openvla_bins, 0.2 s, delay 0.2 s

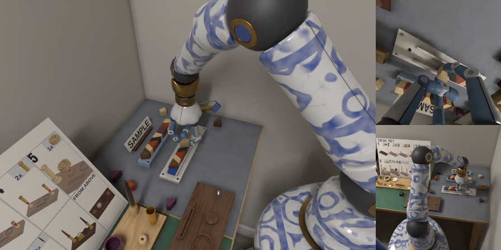R -3 42 784, 1 74 68, -37 63 -68, 31, tips 0 28 102, 18 10 146, -18 11 146. Base. Camera 606, -2 -74 -67

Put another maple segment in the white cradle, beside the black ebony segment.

128 131 130 128 128 128 29 128 128 128 128 128 128 128 128 128 128 128 128
